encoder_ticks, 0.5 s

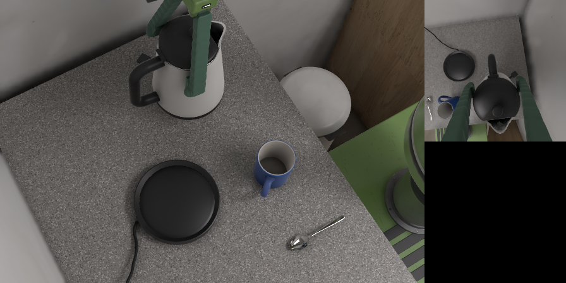R joints -48 39 90 12 42 -50, 479 531 204, 0 21 -98, 100 0 0, 131. Torso joints 156. Camera -56 811 1299, 30 -22 -93, -51 -86 4
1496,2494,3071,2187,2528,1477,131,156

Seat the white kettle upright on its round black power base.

1456,2486,3075,2171,2529,1537,114,156
